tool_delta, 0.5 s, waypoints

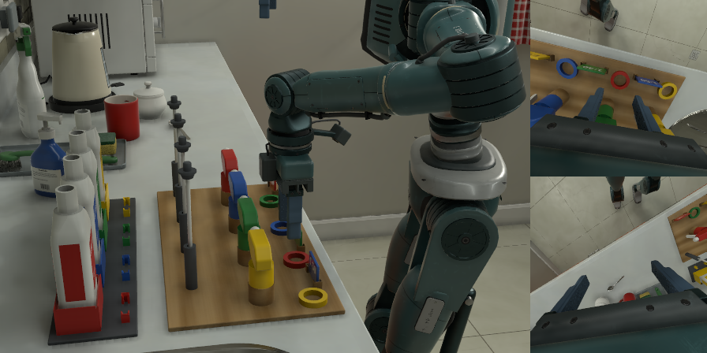R 6 251 1557, 0 100 0, -14 0 -99, 110. L 37 488 991, 0 100 0, 17 0 -98, 52. Base. Camera 569, 0 38 92, 100 0 0

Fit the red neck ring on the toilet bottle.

R500500500 L508499515
